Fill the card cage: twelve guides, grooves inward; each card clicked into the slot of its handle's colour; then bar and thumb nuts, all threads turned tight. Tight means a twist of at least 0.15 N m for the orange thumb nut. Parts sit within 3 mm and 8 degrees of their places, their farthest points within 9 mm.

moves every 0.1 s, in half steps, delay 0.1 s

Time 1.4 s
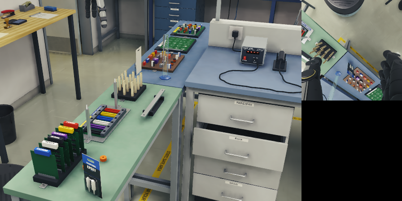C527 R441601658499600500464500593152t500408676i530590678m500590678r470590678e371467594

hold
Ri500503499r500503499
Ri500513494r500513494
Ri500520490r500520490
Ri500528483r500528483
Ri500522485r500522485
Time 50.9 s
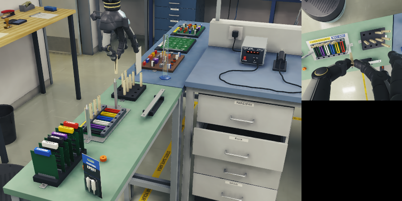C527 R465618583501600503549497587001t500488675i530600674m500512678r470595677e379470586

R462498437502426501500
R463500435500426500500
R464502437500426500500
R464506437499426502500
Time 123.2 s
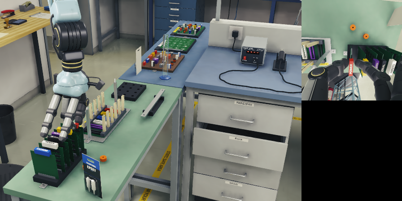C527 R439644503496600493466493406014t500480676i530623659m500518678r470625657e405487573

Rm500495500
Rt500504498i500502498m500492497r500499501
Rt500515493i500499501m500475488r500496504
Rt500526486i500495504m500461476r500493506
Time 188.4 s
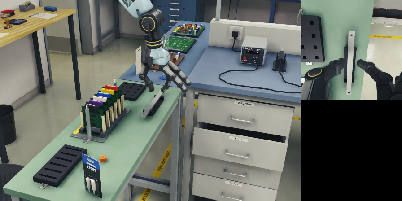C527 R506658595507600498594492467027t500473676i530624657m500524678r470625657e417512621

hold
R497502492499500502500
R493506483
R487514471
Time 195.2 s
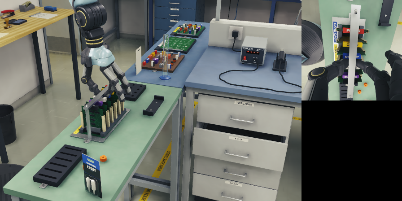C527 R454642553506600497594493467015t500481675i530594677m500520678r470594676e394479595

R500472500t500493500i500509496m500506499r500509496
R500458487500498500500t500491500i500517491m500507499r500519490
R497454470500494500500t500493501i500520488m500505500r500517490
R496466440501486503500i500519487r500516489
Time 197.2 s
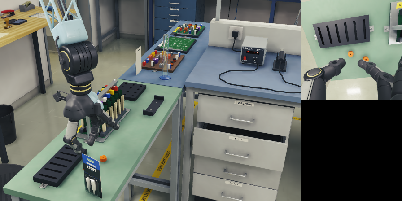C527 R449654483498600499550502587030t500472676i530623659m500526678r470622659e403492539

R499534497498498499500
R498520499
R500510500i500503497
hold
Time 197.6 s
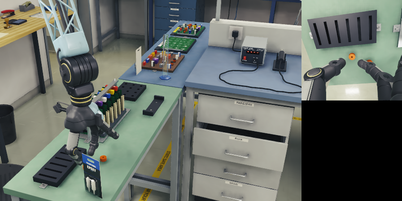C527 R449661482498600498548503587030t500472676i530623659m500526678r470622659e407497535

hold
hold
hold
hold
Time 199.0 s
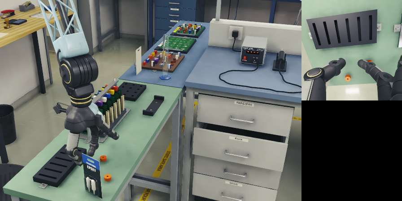C527 R449662482498600498549503587030t500472676i530622659m500526678r470622659e407498535

R500464500
R499434502
R499412502
R500390500
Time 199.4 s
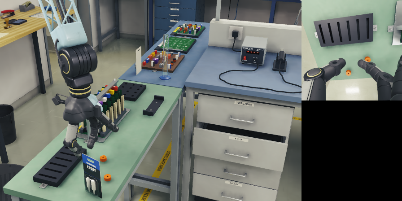C527 R449652483498600498549503587030t500472676i530622659m500526678r470622659e403493538

R504382497500496500500e451446540
R514392489500480500500
R530412479501460503500
R551444461501436503500
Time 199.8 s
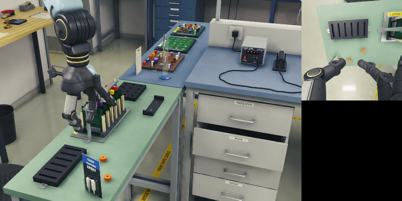C527 R451629481499600497540503592030t500472676i530622659m500526678r470622659e393482545

R571478448501420503500
R570520450500420500500
R558554460500432500500
R534586477501456498500
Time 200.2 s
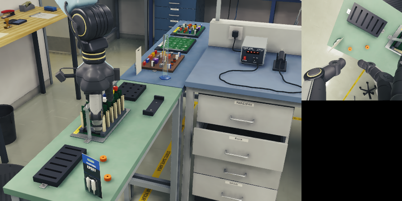C527 R464627472499600498486502599030t500472676i530622659m500526678r470622659e394486535

R516608490501478498500e542556461
R504618497
R499610502
R497586501
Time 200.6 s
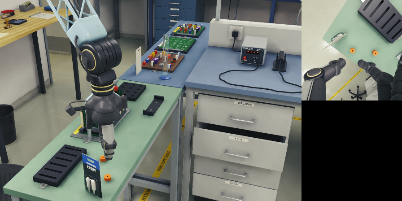C527 R468649469499600499471501596030t500472676i530622659m500526678r470622659e402498526

R497560501
R499536502
R497524501498500499500
hold
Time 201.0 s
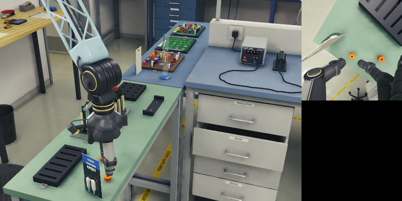C527 R467661469500600498471502596030t500472676i530622659m500526678r470622659e407506522

hold
hold
hold
R500506500500510500500
R497514501500518500500
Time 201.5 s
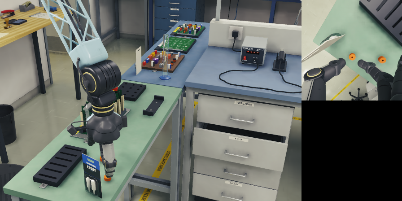C527 R467661469500600498471502596030t500472676i530622659m500526678r470622659e407506522

R497526501
R497532501500504500500t500502500i500502498m500499500r500503498
R500530500t500501500m500498500
R502522501t500505499i500501499m500493498r500500499
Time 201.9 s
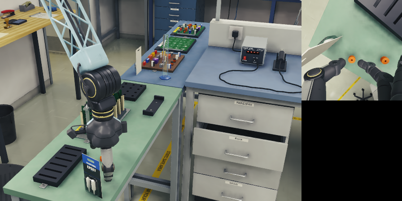C527 R467666469500600498479502598030t500472676i530622659m500526678r470623659e410509521

R500516500t500502500i500503497m500498500r500501499
R500512500t500503499i500503498m500497499r500500501
R500506500t500500501i500504496m500502501r500502499
Rt500503500i500503497m500498501
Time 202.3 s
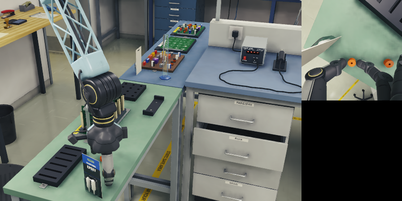C527 R467670469500600498479502598023t500475675i530621660m500522677r470624657e411512520

R500502500t500504500
Rt500505500m500497501
Rt500504500m500497501
Rt500501501m500500501
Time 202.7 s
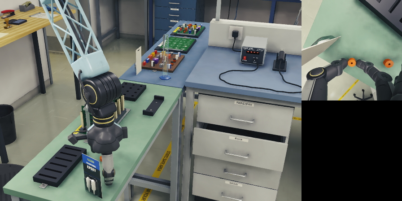C527 R467670470500600498479502598019t500478676i530624657m500520677r470625657e411512520

Rt500503499i500499501m500495498r500499501
Rt500507497i500493506m500488496r500495504
R498502499t500511495m500483493r500492507
R497488501t500510496i500492506m500485494r500492506
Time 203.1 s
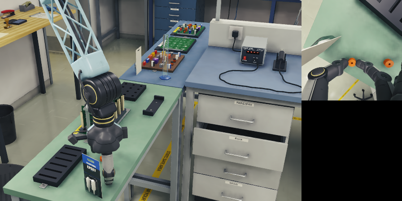C527 R467670469500600498479502598016t500480676i530623659m500519677r470623658e411512520

R499468502t500510496i500492506m500484494r500492506e491480513
R498440504500498500500i500492506r500492506e481462520
R497420510500492500500i500492505r500492505e471448523
R493410519500486500500i500492505r500492505e462438528
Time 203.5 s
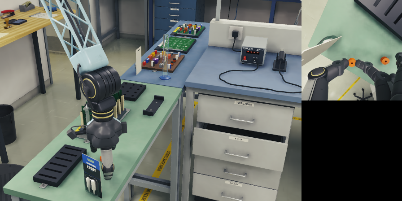C527 R466664470500600498479502598014t500481675i530613666m500518677r470613666e409508522

R488412532502480501500i500492505r500492505e457436532
R484418546502474501500i500492505r500492505
R479426555500468500500i500492504r500492504
R473436567500464500500
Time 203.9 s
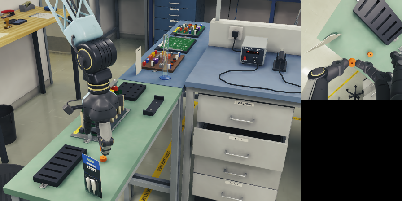C527 R464645476501600498465502594014t500481675i530603672m500518677r470604672e400494529

R470446579502460501500
R464456589501458503500i500496501r500496502
R460464598501458503500e440450530
R458474611502456501500e434456516
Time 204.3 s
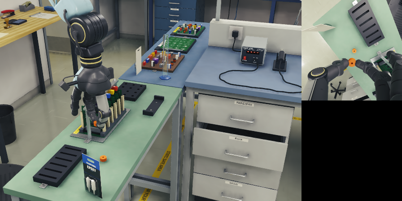C527 R458634492502600498440503580014t500481675i530597675m500518677r470598675e388481537

R455482612502458501500e436460508
R457490608502468501500e449468513
R462498599502478501500e466474523
R471512572502488501500e487488521
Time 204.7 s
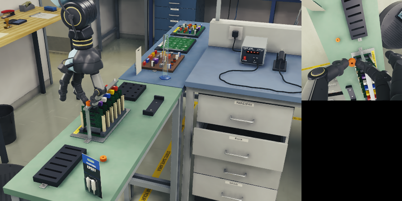C527 R449629515502600498419503559014t500481675i530594676m500518677r470595677e375473541

R483522543e504500509
R493524519
R499518506
R500510500
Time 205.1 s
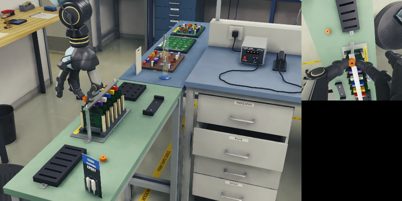C527 R445633526502600499416502555014t500481675i530594676m500518677r470595677e375471544

hold
hold
hold
hold
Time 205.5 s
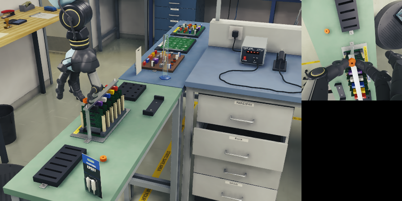C527 R445634526502600499416502555014t500481675i530594676m500518677r470595677e376472543

R500502500500498500500
R501506498
R501510498
R500512500
R499512502498500499500
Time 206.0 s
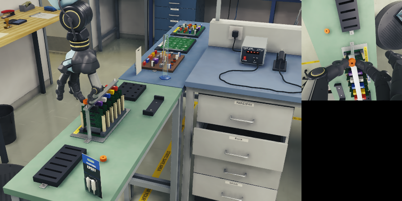C527 R445635526502600499416502554014t500481675i530594676m500518677r470595677e377473543

R500512500
R500512500
R500512500
R500500500
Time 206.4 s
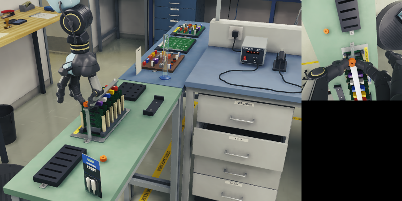C527 R445638526502600498416503554014t500481675i530594676m500518677r470595677e378474542

hold
hold
hold
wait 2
R500500500500504500500
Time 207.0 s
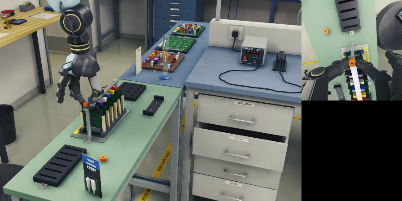C527 R445638526502600498416503554014t500480675i530594676m500518677r470595677e378474542

R500500500502524501500t500509497m500486495
R500500500501548503500
R500500500501574503500t500508498m500487496
R500500500500592500500m500488496
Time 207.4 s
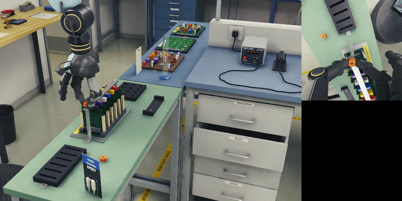C527 R445637526500600499432501573014t500480675i530594676m500518677r470595677e379474544

R500500500500600500500t500508497
R500502500500604500500
R500502500500606500500
R497500501500604500500
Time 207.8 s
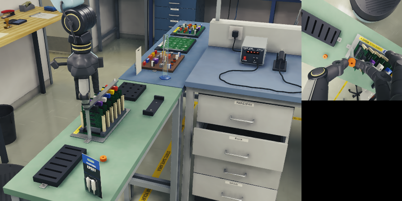C527 R445638526499600499500501600014t500480675i530594676m500518677r470595677e383474551

R499500502500604500500
R500500500500606500500e522506546
R500500500500606500500
R499500502499604502500
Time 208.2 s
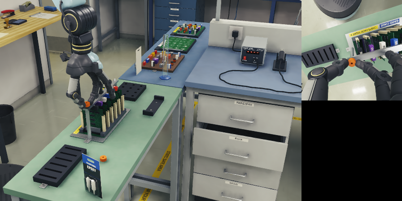C527 R445637526499600500570501571015t500480675i530594676m500518677r470595677e386474560

R500500500499604502500
R500502500500604500500
R499500502500606500500
R499500502500606500500
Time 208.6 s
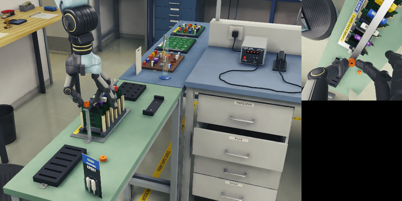C527 R445638526498600501600502502015t500480675i530594676m500518677r470595677e390476568

R500500500500604500500
R500500500500604500500
R500500500500606500500e522516549
R500500500500606500500
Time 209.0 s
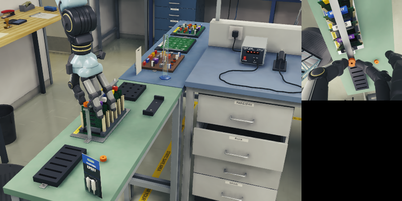C527 R445637526499600502572502431015t500480675i530594676m500518677r470595677e394478576

R500500500500604500500
R500500500500604500500
R500500500499602502500
R500500500499600502500
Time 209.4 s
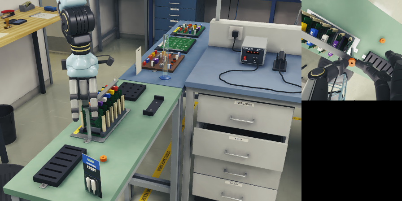C527 R445637526500600502502502400015t500480675i530594676m500518677r470595677e398481586

R500500500500600500500
R500500500498598499500
R500500500500596500500e522530554
R500500500500596500500
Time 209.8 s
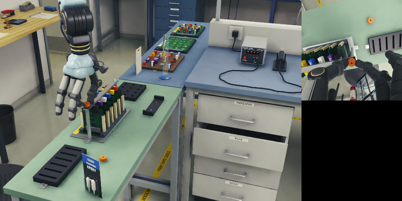C527 R445637526501600501435502424015t500480675i530594676m500518677r470595677e402486596

R500500500500596500500
R500500500500594500500
R500500500500592500500
R500500500500592500500
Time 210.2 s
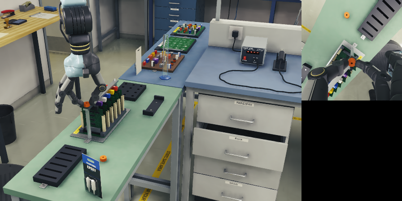C527 R445637526502600501401502484015t500480675i530594676m500518677r470595677e407493607

R500500500500590500500e522544549
R498500499499588502500
R500500500499588502500
R498500499500588500500
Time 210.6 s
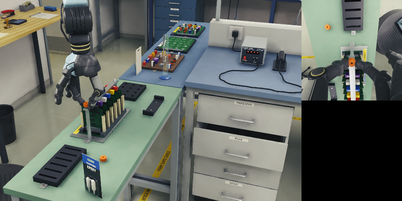C527 R445637526501600499413501549015t500480675i530594676m500518677r470595677e411502616

R498500499500586500500t500505499m500493498
R500500500500574500500t500501500m500499500
R500500500500554500500t500499500m500501500e511530523
R498500499500526500500
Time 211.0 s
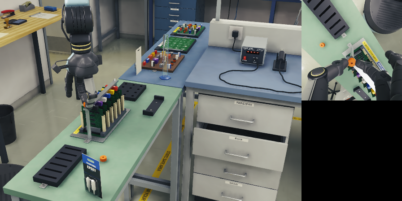C527 R445637526500600499454501589016t500479676i530594676m500519678r470595677e415510623

Rt500499499m500501499
R498500499500500500500m500501500
R500500500t500498500i500504498m500502500r500504498
Rt500498500
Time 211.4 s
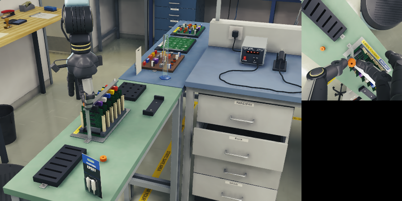C527 R445637526500600499460501592019t500478675i530594676m500520677r470595677e416513625

R500498500500488500500m500501500
R500496500500460500500i500514493r500514492
R500496500500434500500t500499500i500518490m500501500r500517490
R498496499500418500500i500516490m500501501r500516490e483460471
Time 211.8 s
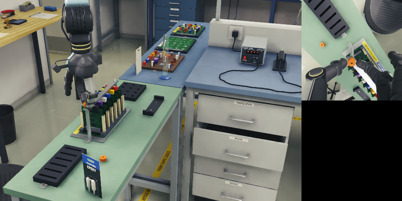C527 R445637526500600499443501582022t500476675i530604671m500521677r470604672e415510623

R500498500500414500500i500515489r500515489
R500500500500412500500r500511491
R500500500500410500500
R500498500500408500500i500504497e480460459
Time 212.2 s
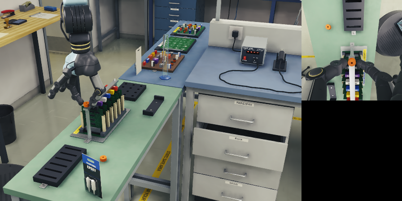C527 R445637526501600500405501532024t500476675i530621659m500523678r470622659e411502616

R500498500500408500500r500502498
R500500500500408500500
R500500500500406500500
R500500500500406500500e480468454
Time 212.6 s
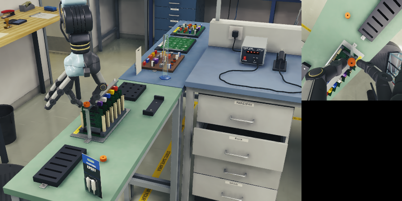C527 R445637526501600501406501465023t500476675i530625657m500523678r470624657e407493606

R500498500500406500500
R500498500500404500500
R500498500502402501500
R500500500502402501500e482478455
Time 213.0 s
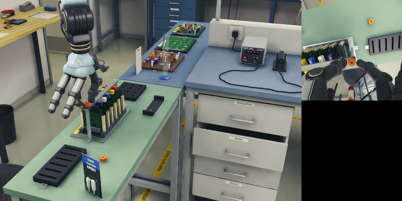C527 R445637526500600501452501412023t500476675i530625657m500523678r470624657e402486596

R500500500500400500500
R499500502500398500500
R498500499500398500500
R500500500500398500500
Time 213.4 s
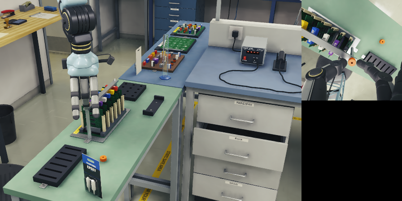C527 R445637526499600502525502403023t500476675i530625657m500523678r470625657e398481586

R500500500502398501500
R500498500502398501500
R500500500500396500500e485488463
R499500502500394500500
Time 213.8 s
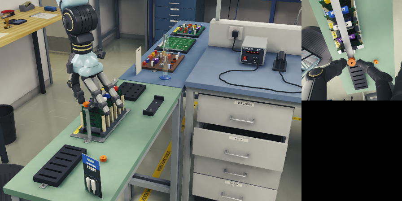C527 R445637526498600501585502447023t500476675i530625657m500523678r470625657e394478577

R499500502500394500500
R499500497502394501500
R501498498502394501500
R500498500500396500500
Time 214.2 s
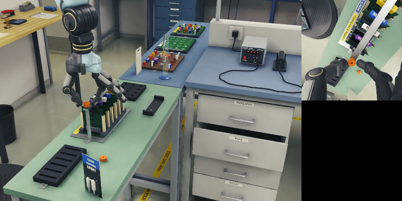C527 R445637526497600500597503524023t500476675i530625657m500523678r470625657e390475568

R499500502501396498500
R499500502500398500500
R500500500500398500500e484496470
R500500500500398500500
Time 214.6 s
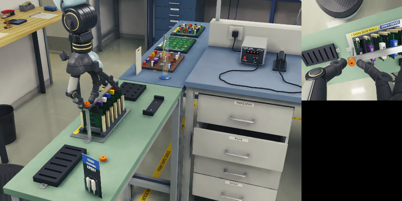C527 R445637526498600499553502585023t500476675i530625657m500523678r470625657e386474560

R500500500500398500500
R498500499500398500500
R500500500502398501500
R500500500502398501500
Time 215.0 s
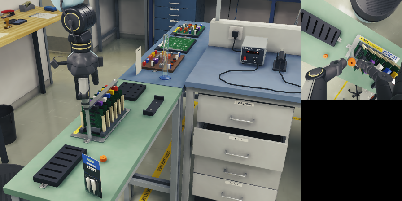C527 R445637526499600498480502598023t500476675i530625657m500523678r470625657e383473553

R501502498500398500500
R500502500501400498500m500498500
R500502500501412498500t500504501m500495500e487502467
R500502500500432500500m500495500
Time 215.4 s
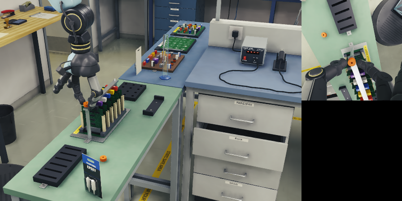C527 R445637526501600499419501558023t500476675i530625657m500522678r470625657e379474543

R501502503500478500500t500504500e493504479
R500500500500530500500t500501499m500496498r500499501
R499500497500570500500t500503498i500497503m500491497r500496504
R502500501500592500500t500506497i500493506m500487495r500493506
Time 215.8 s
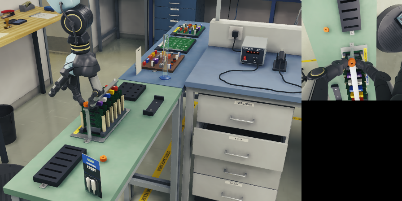C527 R445637526501600499416501555017t500478676i530624657m500519678r470624657e378474540

R500498500500602500500t500507497i500493506r500493506
R500498500500604500500t500508497i500492506m500487495r500492506
R500498500500604500500i500492506r500492506
R500498500500604500500i500492506r500492506
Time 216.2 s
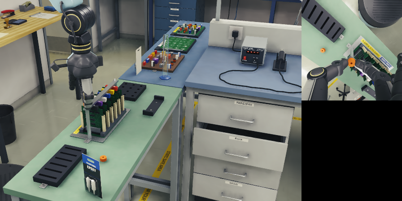C527 R445638526500600499476501597015t500479675i530616664m500517678r470616664e381474548

R500498500500604500500i500492505r500492505
R500498500500604500500i500492505r500492505
R500498500499604502500i500493504r500492505
R498498499499604502500i500493504r500492505
